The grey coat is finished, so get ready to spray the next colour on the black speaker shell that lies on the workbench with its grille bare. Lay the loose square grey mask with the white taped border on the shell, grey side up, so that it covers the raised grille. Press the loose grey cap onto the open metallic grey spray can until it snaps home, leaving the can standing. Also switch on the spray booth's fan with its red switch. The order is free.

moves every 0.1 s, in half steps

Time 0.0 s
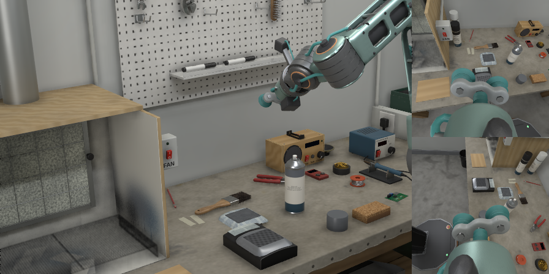C518 R645582673426560468443470576040e761566679 L536587579472555579596511526040e607525558

hold
L500502500
L498508507496502501500
L493518517491506505500e492502509
L488530527485512507500e489504512
L485544537482516510500e483506518
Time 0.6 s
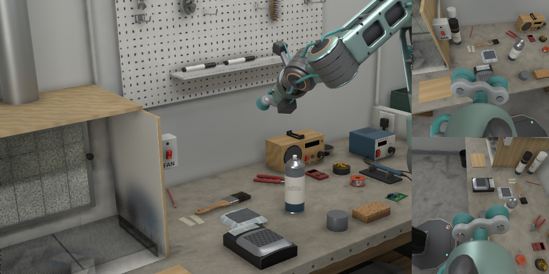C518 R646582673426560468443470576040e761566679 L535591582474559577597515521040e606526560

L484556546477520514500e480508528
L484570554472526516500e478510535
L487582563468532519500e475514540
L494592570465538522500e474518542
L499600574464544525500e473520547
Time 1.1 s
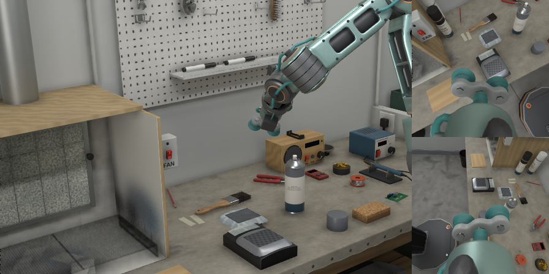C518 R645582673426560468443470576040e761566679 L531611597483574565594532488040e599529569

L506608576463550527500e473524551
L518616578463556529500e472528554
L529618581464562531500e472530556
L541618579466568530500e474534555
L553616577468572530500e473536553
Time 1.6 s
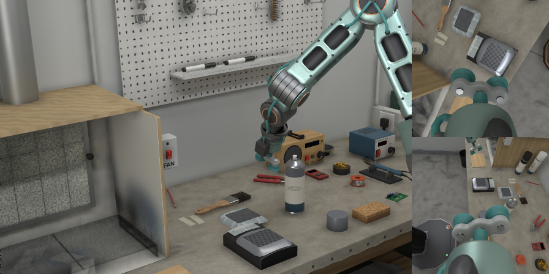C518 R645582673426560468443470576040e761566679 L537642618491589544562540432040e590537583

L563610576472576528500e475538553
L573600573475578527500e479540549
L582592570479576526500e482540546
L587580566483576525500e482540542
L592568560487574523500e484538539
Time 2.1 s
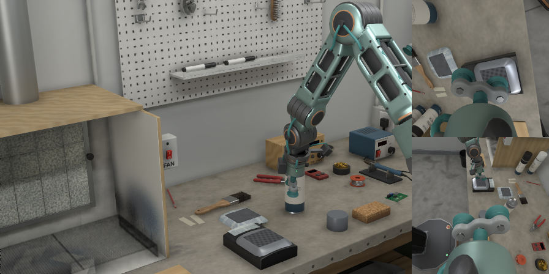C518 R645582673426560468443470576040e761566679 L554667636493595529498529404040e584548596

L592556554491570522500e486538534
L589542551494566519500e487536532
L584532544497560516500e488532527
L578522537499554515500e489530523
L570514532500546513500e492528520
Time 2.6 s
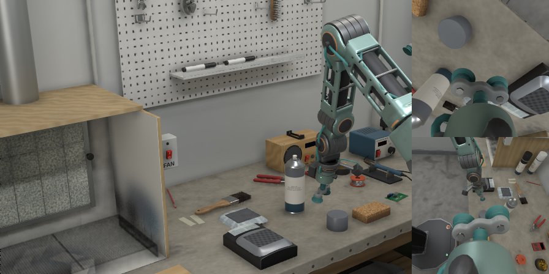C518 R645582673426560468443470576040e761566679 L579680651492596527435516426040e581558604

L559508527499538511500e492522515
L547504522501530508500e494520513
L535502516502524506500e494514508
L525500511501516504500e498510507
L514500504501508502500e499506504
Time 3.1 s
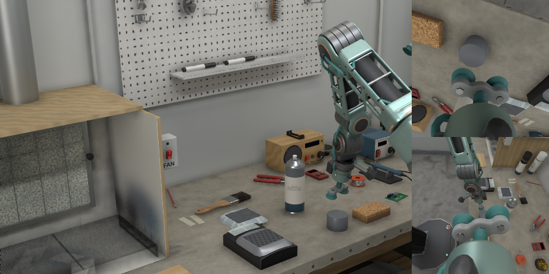C518 R645582673426560468443470576040e761566679 L591681657493595530417511446040e579562607

Le501502502
L500500500
hold
hold
L497510505493500498500
L498524513484500497500
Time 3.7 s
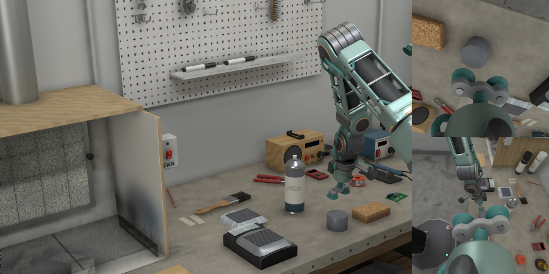C518 R645582673426560468443470576040e761566679 L592682657494596528416510447040e579563608

L496536520475500496500
L496544525473500494500
L496556525472500492500
L496564520473500494460
L496558514482500496500
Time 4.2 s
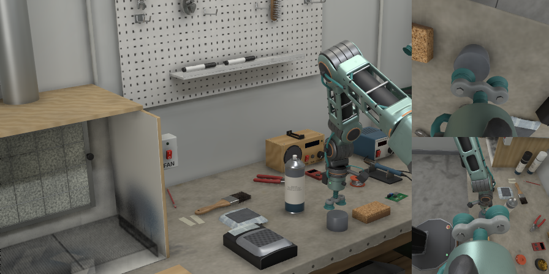C518 R645582673426560468443470576040e761566679 L590695663499600504416501445040e582577619

L498544507491500499500
L498530501
L502520499
L500510500
hold
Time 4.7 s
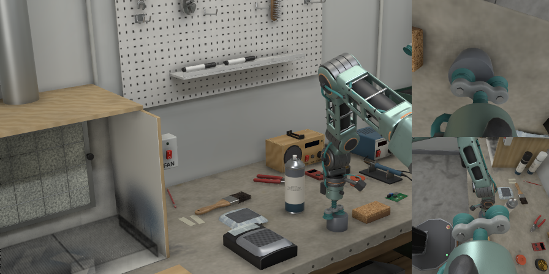C518 R646582673426560468443470576040e761566679 L590702664500600500416501445000e582584622

hold
L501486502
L499462504
L496434506
L492416507
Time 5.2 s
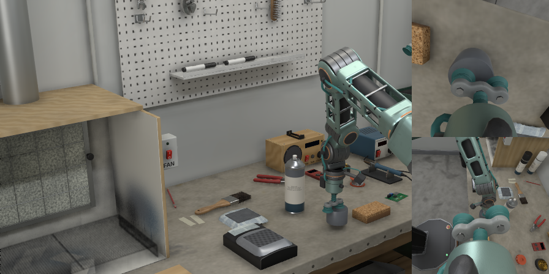C518 R645582673426560468443470576040e761566679 L590695665501600501416501446000e583578619

L486404515
L480398522
L474398530
L468402538
L462406544
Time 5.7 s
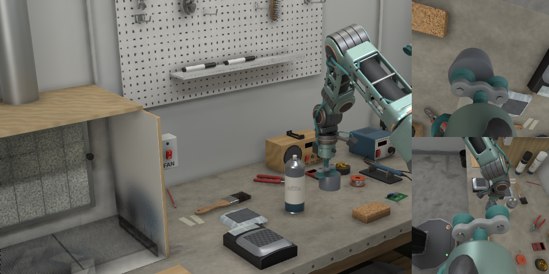C518 R645582673426560468443470576040e761566679 L584668671501600501416501446000e585563612

L459410547
L455416553
L450426559
L442442568
L437464572
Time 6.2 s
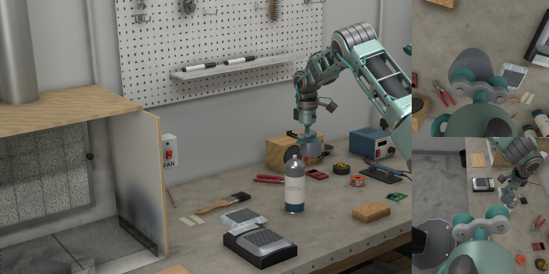C518 R646582673426560468443470576040e761566679 L570647686501600500416501445000e589564614

L447494562
L463516546
L480518523
L494508506
hold
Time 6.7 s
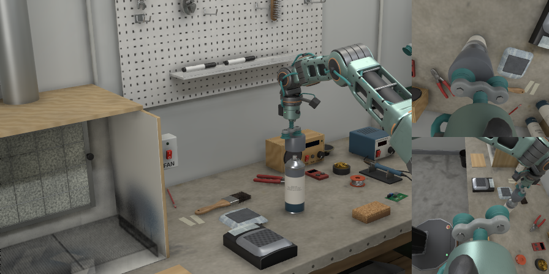C518 R645582673426560468443470576040e761566679 L561648697501600500416501446000e589577622

hold
L499512503
L497528505
L499544504
L499552503
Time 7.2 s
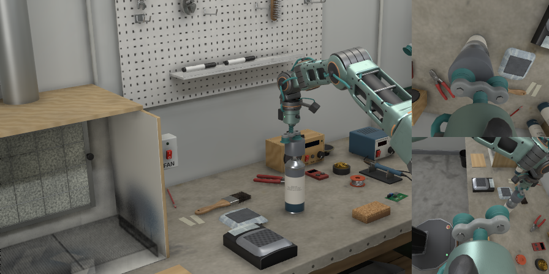C518 R645582673426560468443470576040e761566679 L561653697500600501416501445000e588580623

L500546500497500503500
L500530500
L502518499
L499512498
L499512498
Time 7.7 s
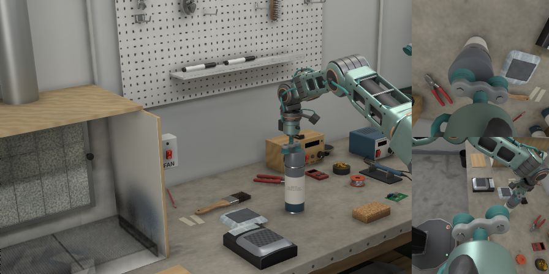C518 R646582673426560468443470576040e761566679 L561661697500600500416500445000e588584624

L499514498
L500514500
L500520500
L500524500
L498528501
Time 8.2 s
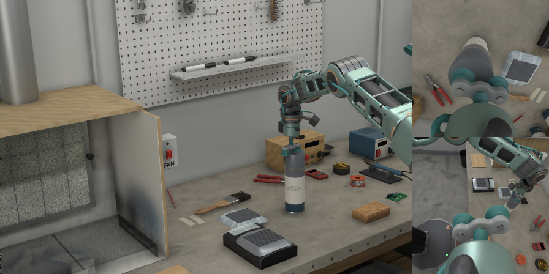C518 R646582672426560468443470576040e761566679 L561662697500600500416500445000e587585625

L498534501
L498538501
hold
hold
hold
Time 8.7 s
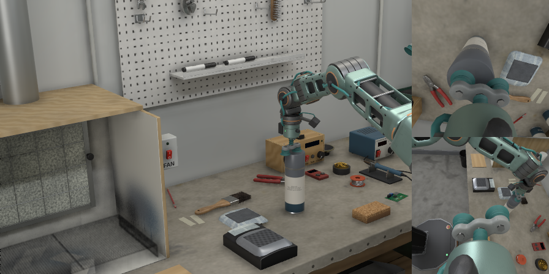C518 R646582672426560468443470576040e761566679 L561663697500600501416500445000e587586625

L500520500498500501530
L500510500
L501502502
L500494500
L500482500
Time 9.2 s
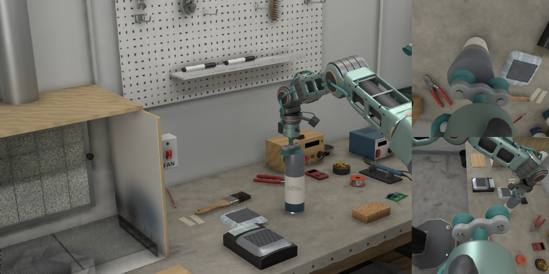C518 R645582673426560468443470576040e761566679 L561662697500600500416500445040e588585625

L499474498
L497460499503500501500
L490450495505500503500
L466448482518498509500
L441456469530498515500
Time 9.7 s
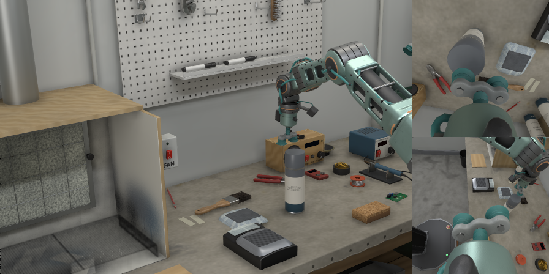C518 R646582674426560468443470576040e761566679 L557651695495599509417501445040e586575620

L427490459534500518500
L424528456529500518500
L429558463521500512500e441502463
L437574468511500507500e445526480
L444582470504500505500
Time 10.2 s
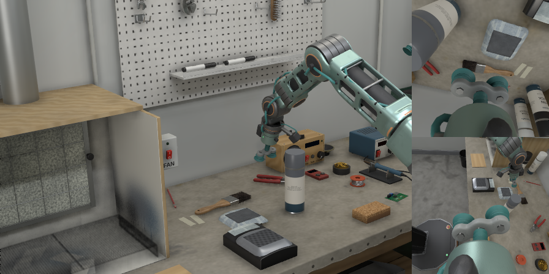C518 R645582673426560468443470576040e761567679 L538662684484595528416502445040e572569608

L446582472
L451584472499500503500
L453584473496498501500
L462572481496498501500
L472554486496500501500
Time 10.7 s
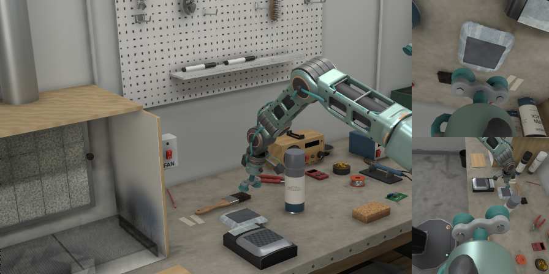C518 R645582673426560468443470576040e761566679 L526683678482595526417499444040e564583609

L487528492
hold
hold
hold
L495526510495500497500
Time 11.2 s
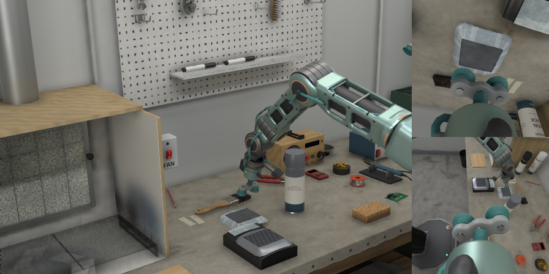C518 R646582673426560468443470576040e761566679 L525686677482595525417499445040e563585610

L488554521491500492500
L484582528489500491500
L483592531487500492460
L489580523492500494500
L494556515497500497500
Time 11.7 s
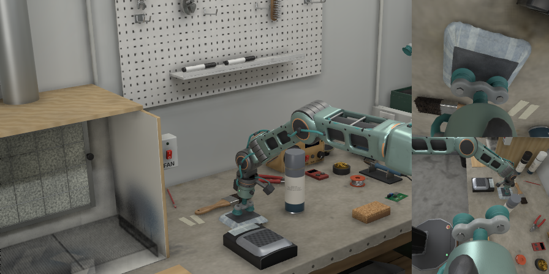C518 R645582673426560468443470576040e761566679 L521706684489598516417500445000e565612617

L496536508
L499524503
L499512503
hold
hold
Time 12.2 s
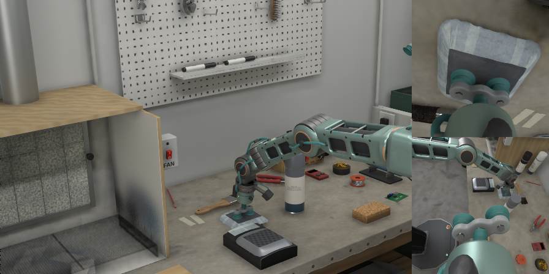C518 R646582673426560468443470576040e761566679 L521710685490598515417500445000e567622618

hold
L500480500
L499458496
L499436485503500503500
L504428469504500505500
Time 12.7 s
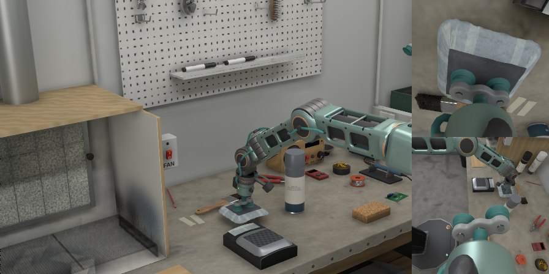C518 R645582673426560468443470576040e761566679 L521701683488598516417499445000e565611617

L509430440506500506500
L516444415509500508500
L519460399508500506500
L521476392
L520492390500498500500e472438436
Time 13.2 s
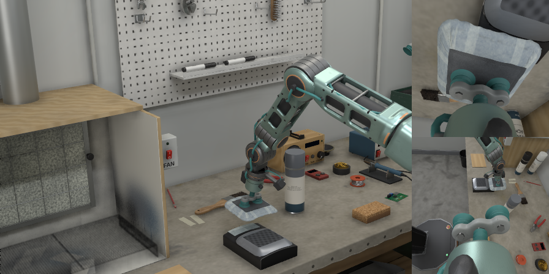C518 R646582673426560468443470576040e761566679 L527689658484596521417498445000e559580603

L520502390497498499500
L520510390494500496500
L520514394494500494500
L516516410494500494500
L511514433494498496500
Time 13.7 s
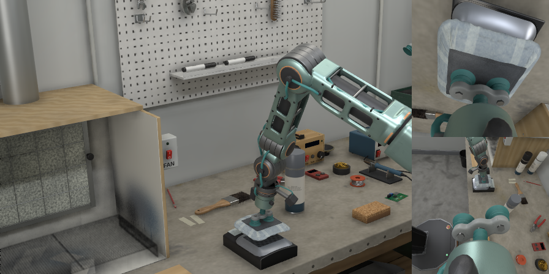C518 R646582673426560468443470576040e761566679 L532691632488598516417499444000e553571589

L505508465
hold
hold
hold
L499522504
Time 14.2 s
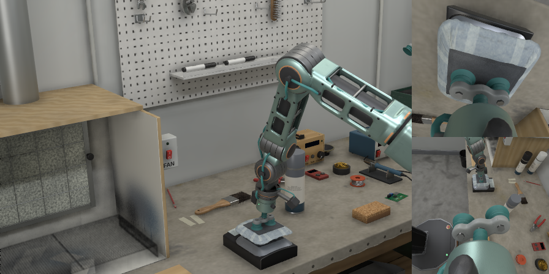C518 R646582673426560468443470576040e761566679 L533692629489598515417499444000e552571587

L498542507
L498544507
L499534504
L500524500
L499516498503500501530
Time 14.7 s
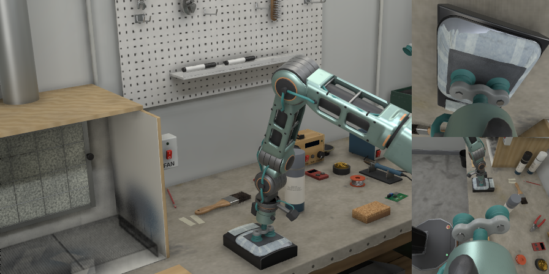C518 R646582673426560468443470576040e761566679 L533702630489598515417499444000e550579591

L499508498
L498508501501500502500
hold
hold
hold
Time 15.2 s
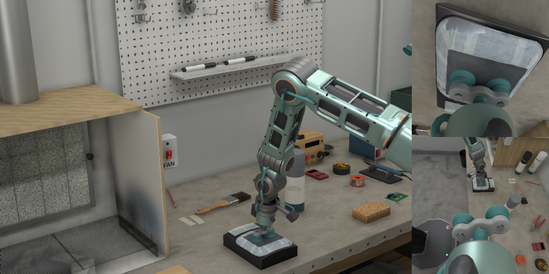C518 R646582673426560468443470576040e761566679 L533702631489598515417499444040e550579592

L499484498
L499468496
L496448493503500501500
L489434493506500504500
L477420493511500507500
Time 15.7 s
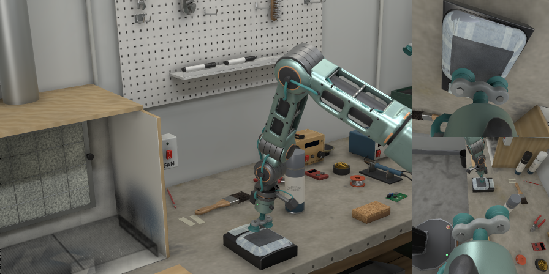C518 R645582673426560468443470576040e761566679 L531690630487597518417499444040e552571587

L462414494515500508500
L452414495518500511500
L444418496519500513500
L442418496520502515500e497466427
L442418496522502514500e497470427
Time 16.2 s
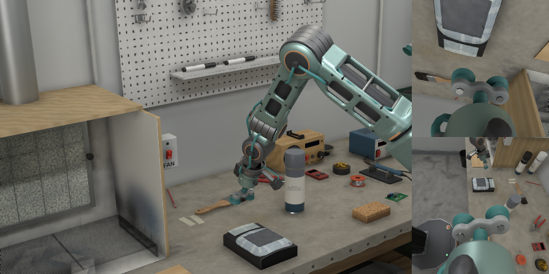C518 R645582673426560468443470576040e761566679 L519669628477592533417500444040e552558569

L441418494522500514500e501474432
L441418494522500514500
L442418496522500514500
L442418496522500514500
L442420496522500514500
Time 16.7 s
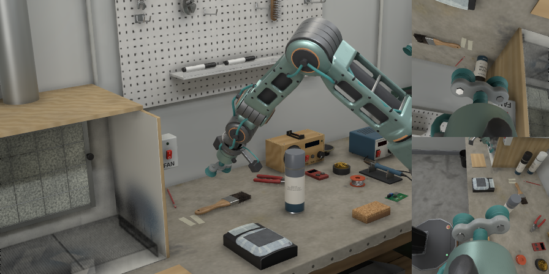C518 R645582673426560468443470576040e761566679 L501645627466578552417500445040e553553552

L444420496522500514500
L442418496522500514500
L444420496520500515500
L453434497516500511500
L466450499513500508500
